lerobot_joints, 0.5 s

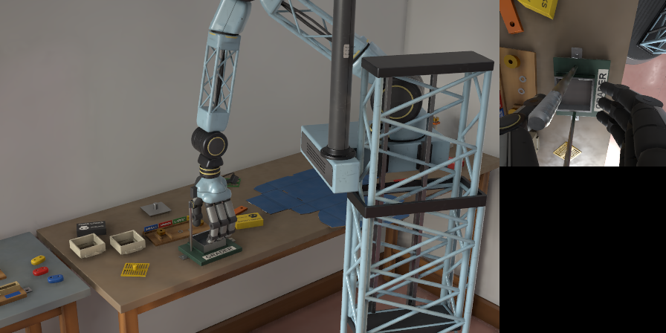R joints -63 50 8 123 -41 10 -97, 237 485 76, 1 1 -100, -90 -43 -1, 91, tips 0 -76 176, 30 39 178, 0 39 178, -30 39 179. Torso joints 630. Base. Camera -1707 788 1078, 90 -20 -38, -21 -98 0
{"j1.pos": -62.8, "j2.pos": 49.6, "j3.pos": 8.2, "j4.pos": 122.7, "j5.pos": -40.7, "j6.pos": 9.7, "j7.pos": -96.9, "grip.pos": 60, "thumb_x.pos": 0.0, "thumb_y.pos": -75.6, "thumb_z.pos": 175.9, "index_x.pos": 30.3, "index_y.pos": 38.5, "index_z.pos": 178.5, "middle_x.pos": 0.0, "middle_y.pos": 38.6, "middle_z.pos": 178.5, "ring_x.pos": -30.3, "ring_y.pos": 38.6, "ring_z.pos": 178.5, "t1.pos": 629.5, "forward.pos": 0.0, "left.pos": 0.0, "turn_left.pos": 0.0}

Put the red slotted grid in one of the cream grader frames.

{"j1.pos": -60.1, "j2.pos": 46.6, "j3.pos": 11.2, "j4.pos": 123.8, "j5.pos": -40.1, "j6.pos": 12.7, "j7.pos": -98.0, "grip.pos": 60, "thumb_x.pos": 0.0, "thumb_y.pos": -76.1, "thumb_z.pos": 176.1, "index_x.pos": 30.3, "index_y.pos": 38.2, "index_z.pos": 178.4, "middle_x.pos": 0.0, "middle_y.pos": 38.2, "middle_z.pos": 178.4, "ring_x.pos": -30.3, "ring_y.pos": 38.3, "ring_z.pos": 178.4, "t1.pos": 629.4, "forward.pos": 0.0, "left.pos": 0.0, "turn_left.pos": 0.0}
